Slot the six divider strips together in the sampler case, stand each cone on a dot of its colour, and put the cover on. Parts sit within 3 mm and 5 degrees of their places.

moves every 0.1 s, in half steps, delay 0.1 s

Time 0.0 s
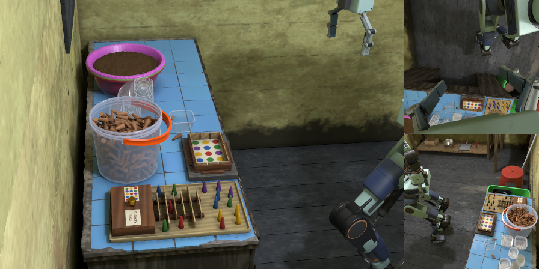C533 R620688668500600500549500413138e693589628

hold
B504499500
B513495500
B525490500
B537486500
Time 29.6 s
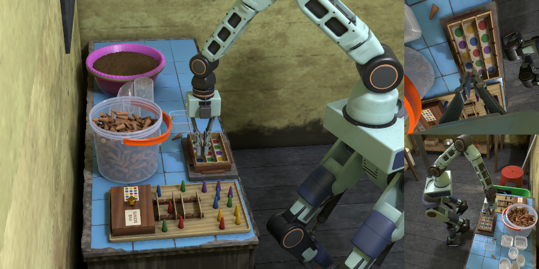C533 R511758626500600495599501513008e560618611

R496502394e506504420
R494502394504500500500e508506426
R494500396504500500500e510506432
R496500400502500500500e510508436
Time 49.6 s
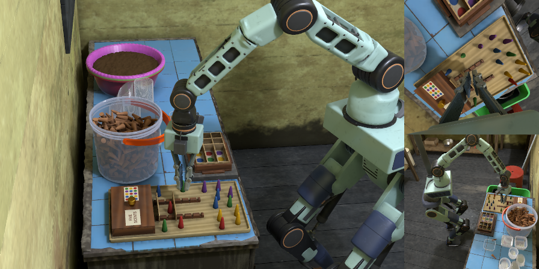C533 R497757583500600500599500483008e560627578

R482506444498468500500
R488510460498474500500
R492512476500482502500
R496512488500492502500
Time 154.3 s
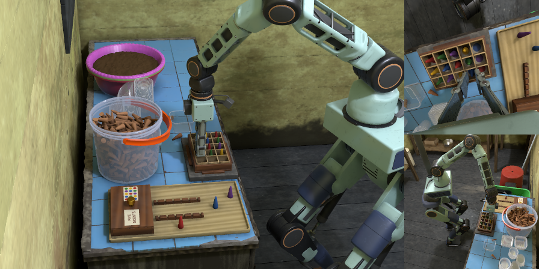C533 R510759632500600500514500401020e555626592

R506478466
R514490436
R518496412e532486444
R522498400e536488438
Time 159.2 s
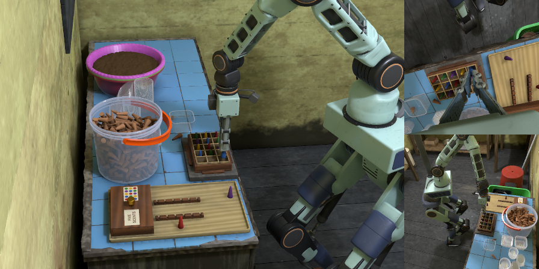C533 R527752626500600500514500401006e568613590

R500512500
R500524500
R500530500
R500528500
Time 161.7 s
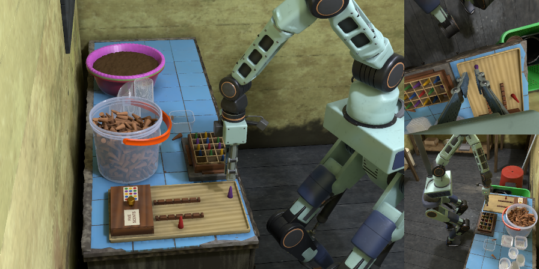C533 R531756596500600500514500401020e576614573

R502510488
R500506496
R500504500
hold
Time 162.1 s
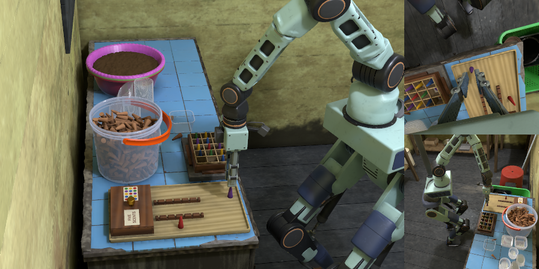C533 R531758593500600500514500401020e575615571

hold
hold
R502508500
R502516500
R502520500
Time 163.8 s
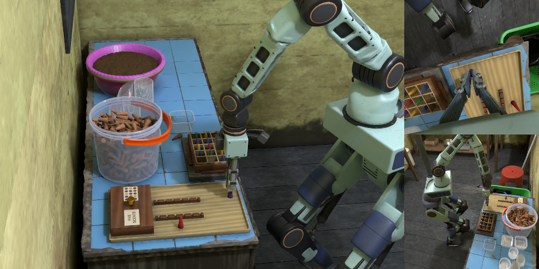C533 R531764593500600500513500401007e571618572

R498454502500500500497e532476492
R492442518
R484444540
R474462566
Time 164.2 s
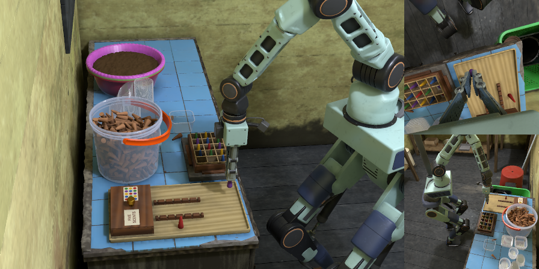C533 R530753596500600500513500401006e577613572

R468484582
R466498586
R468502582e462516536
R474502568e468516528
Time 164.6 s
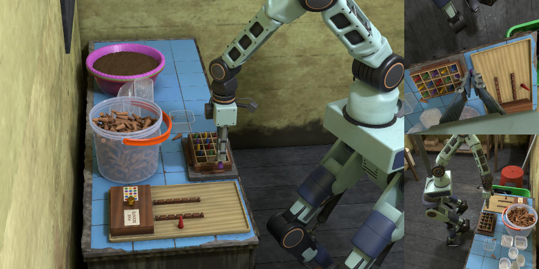C533 R524750613500600499513499401006e572613580

R478502556e474514524
R484502540
R488504528
R494506514
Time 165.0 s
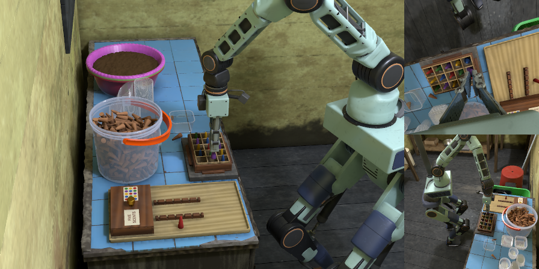C533 R519750624500600500513500401006e566616586

R498506504
R500504500
hold
hold
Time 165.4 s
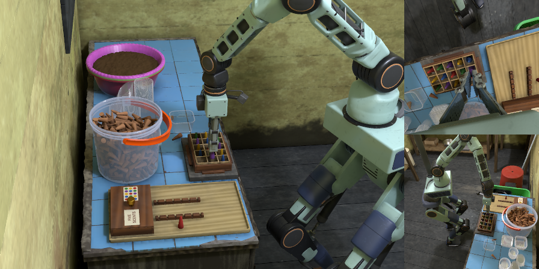C533 R519752625500600500513500401006e565617587

hold
R500512500
R500526500
R500532500
R500530500
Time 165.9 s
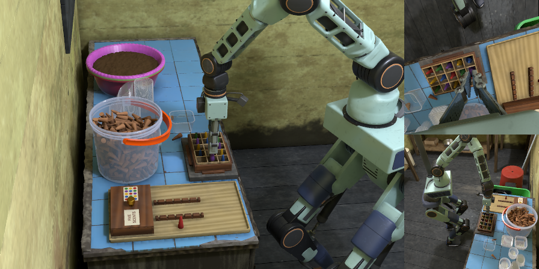C533 R519754625500600500513500401006e563618588

R500522500
R500516500
hold
R500506500500500500514
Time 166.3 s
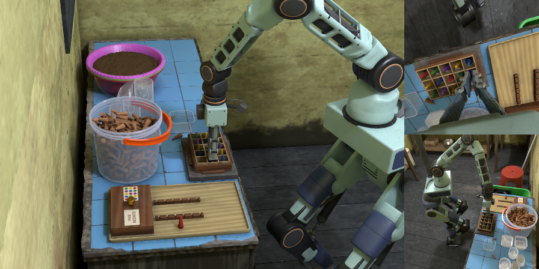C533 R519759625500600500513500401006e561621589

hold
hold
hold
hold
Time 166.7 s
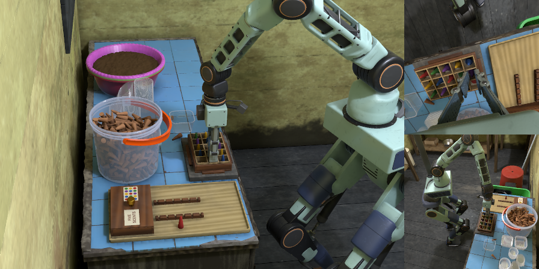C533 R519760625500600500513500401020e560621589

hold
R500486498
R498474494
R490478470
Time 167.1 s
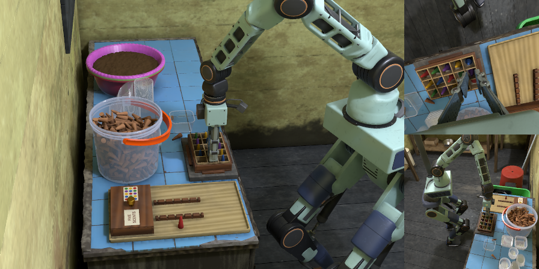C533 R519758625500600500513500401020e561621589

R482490444
R474496422e512510446
R470498410e514516440
R468500408e512518446
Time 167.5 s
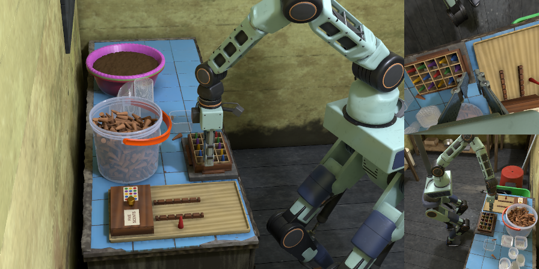C533 R515755612500600500513500401020e564620581

R468500406e512518450
R468500406e512520452
R470502408
R468500408
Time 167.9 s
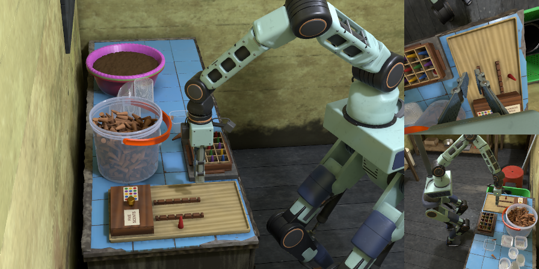C533 R507755589500600500513500401020e567626567

R468500406
R470500412
R472500420
R476502432
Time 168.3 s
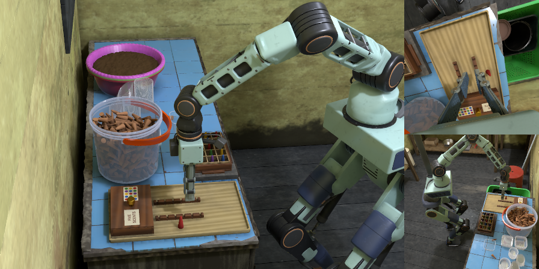C533 R500755571501600500513500401020e569630560

R482506444
R486508460
R492512474
R496510488
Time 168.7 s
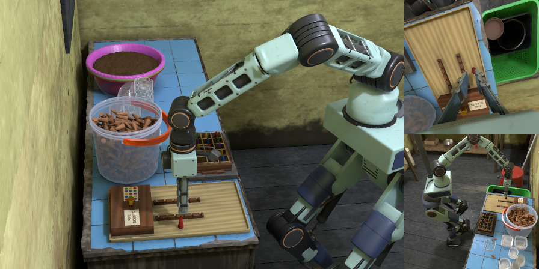C533 R497757561501600500513500401020e569636556

R498506496
Re502504494
R500502502
hold
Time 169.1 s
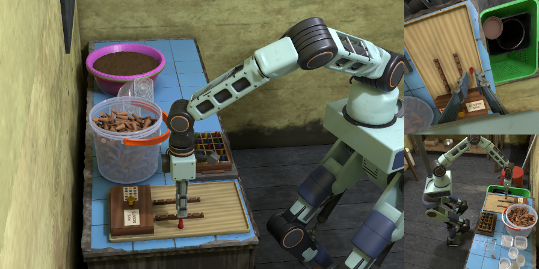C533 R496758559500600500513500401020e568637555

hold
hold
R498508500
R496518500
R496522500
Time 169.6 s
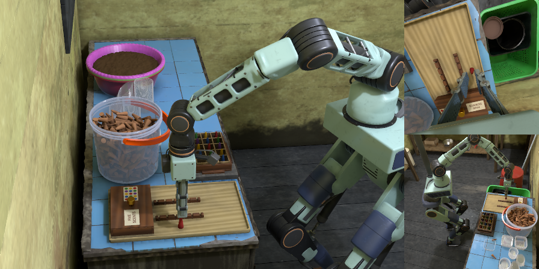C533 R496759560500600500513500401020e568638555

R498518500
R500514500
R500510500
R500506500
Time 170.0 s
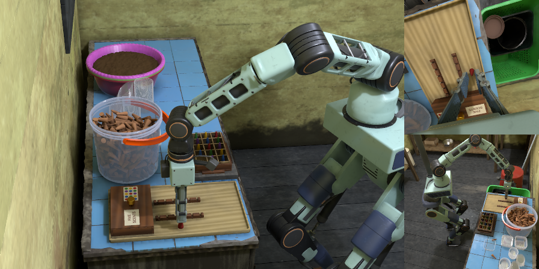C533 R496763560500600500513500401020e566640555

hold
hold
R500500500500500500487
hold
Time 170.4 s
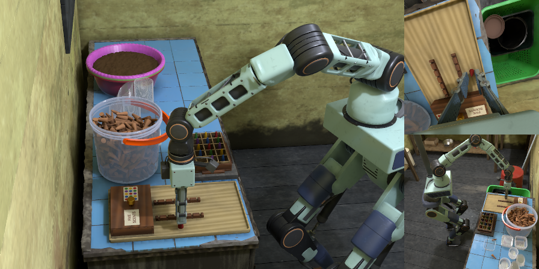C533 R496764560500600500513500401020e566641555

hold
hold
R500496500
R500476500
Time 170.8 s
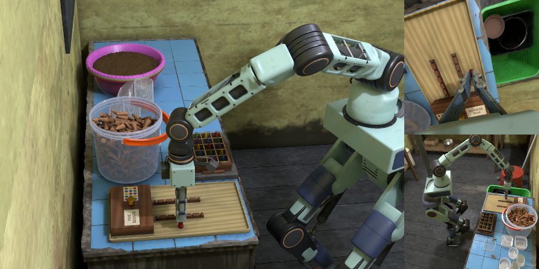C533 R496764560500600500513500401007e566641555

R500454504500500500497
R506440526
R512442552
R518462580
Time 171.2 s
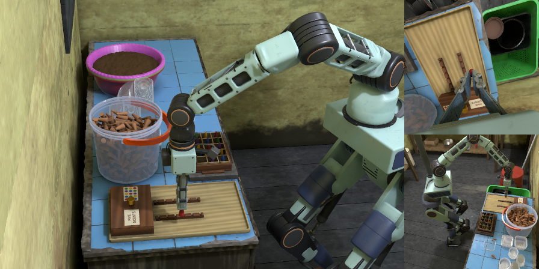C533 R497753563500600500513500401006e569635556

R522486600e498466536
R524498608e492474538
R524500608
R524500608
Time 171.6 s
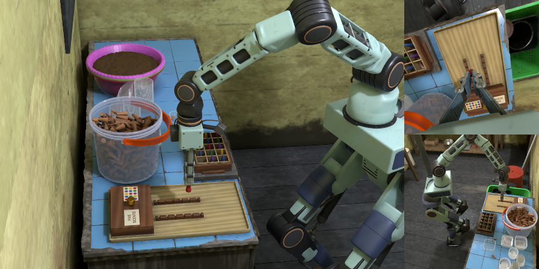C533 R502750585500600499513499401006e569626565

R524500608
R524500606
R524500602
R520500588e488492540
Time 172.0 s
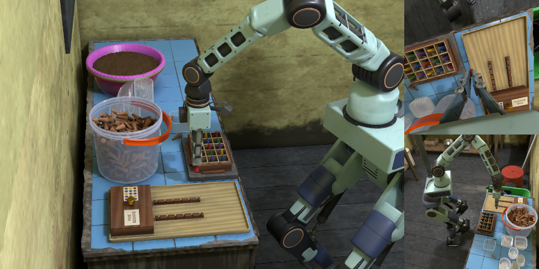C533 R507750609500600499513499401006e565621577

R516500570e490498530
R512504552e490500524
R508506536e492502516
R504506518
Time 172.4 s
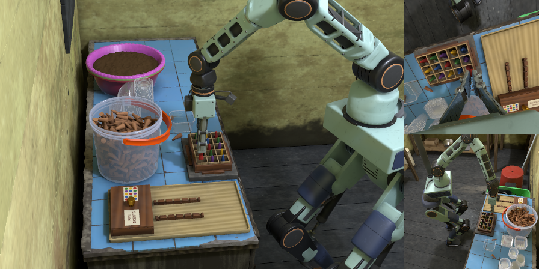C533 R510750623500600499513499401006e563620585

R502506504
R500504500
hold
hold
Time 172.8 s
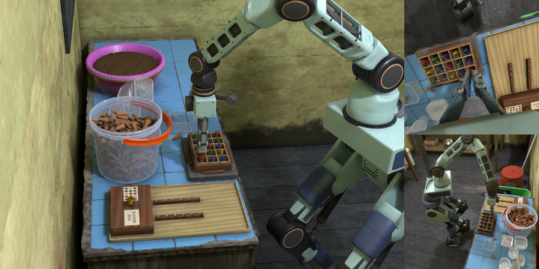C533 R511752624500600500513500401006e562621586

hold
R500512500
R500524500
R500530500
R500528500
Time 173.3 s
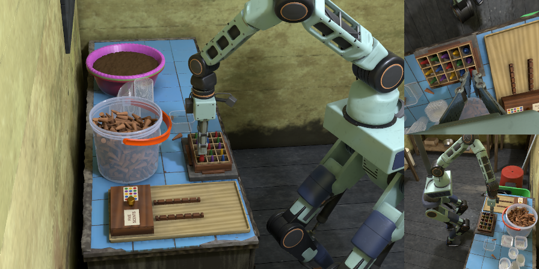C533 R511754624500600500513500401006e560622586

R500522500
R500514500
R500508500
R500504500500500502514
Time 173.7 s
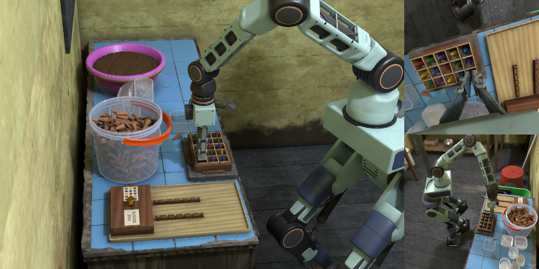C533 R511759624500600500513500401006e558625587

hold
R500502500500500500500
hold
hold
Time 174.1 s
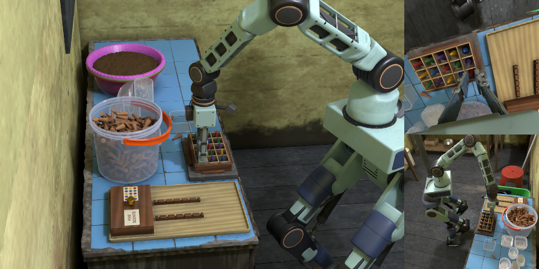C533 R511760624500600500513500401020e558625587

hold
R500488500
R500476496500500500520
R500474472
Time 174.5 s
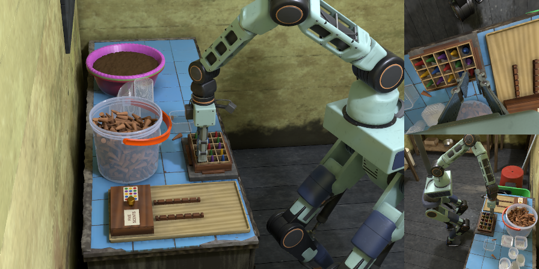C533 R511758624500600500513500401020e558624587

R498480442
R496490418e524496448
R494496406e522504442
R486500404e520510446
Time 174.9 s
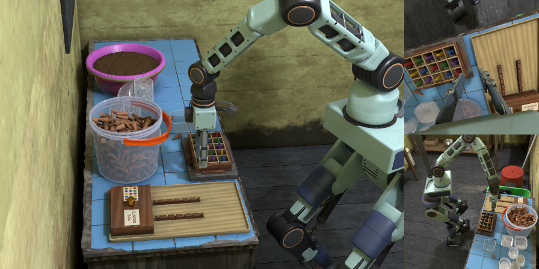C533 R510754610500600500513500401040e563622580

R476500406e514518452
R458500414e502528458
R438500426e488538468
R424502438e476548478
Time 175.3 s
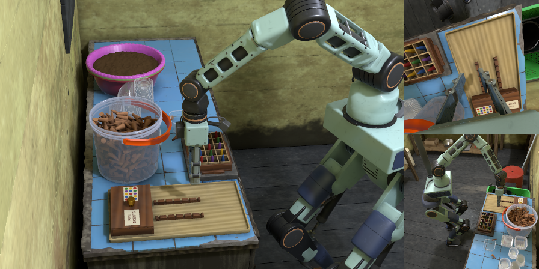C533 R503754591500600500513500401040e566626569

R416502450e468554490
R408500460e460560500
R406500468
R408500470
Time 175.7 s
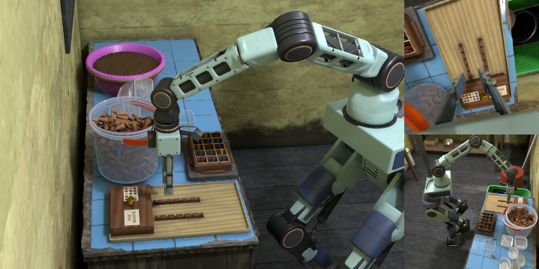C533 R484754580501600501513501401040e560638565

R416502474
R428500478
R438500482
R454500488
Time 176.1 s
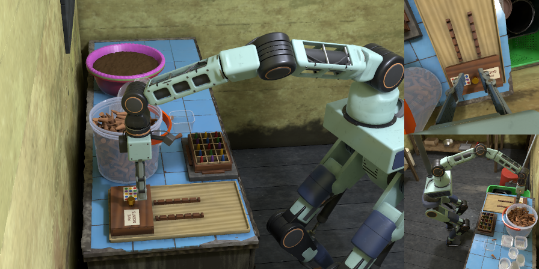C533 R467754575501600501513501401040e550653570

R468502492
R484504496
R494504500
R500504500
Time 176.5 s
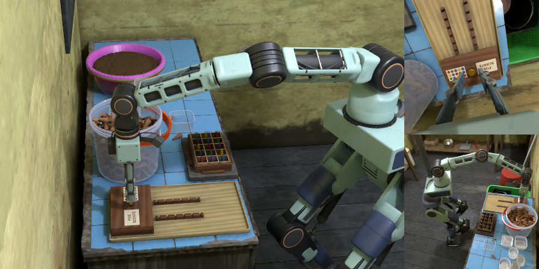C533 R461755573500600500513500401040e546661574

hold
R500500498
hold
hold
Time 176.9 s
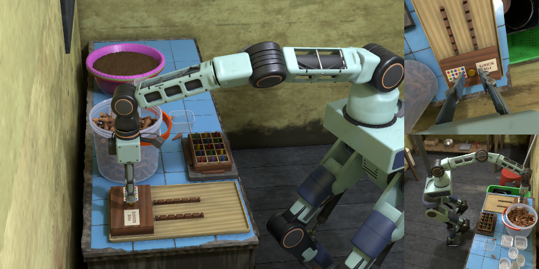C533 R461755573500600500513500401040e546660574

hold
R500510502
R500522502
R500528500
R500524500
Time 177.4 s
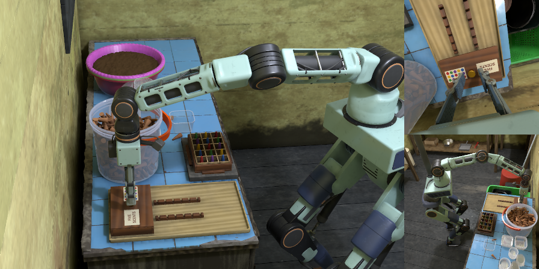C533 R461758573500600500513500401040e546662574

R500518500
R500514500
R500508500
hold
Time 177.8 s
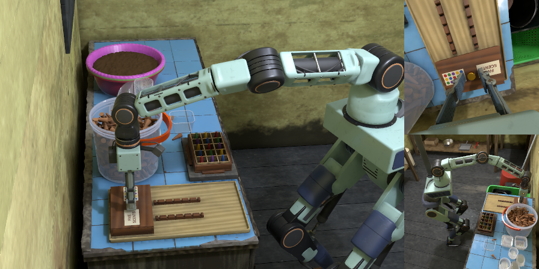C533 R461762573500600500513500401040e545664575

R500500500500500500460
hold
hold
hold
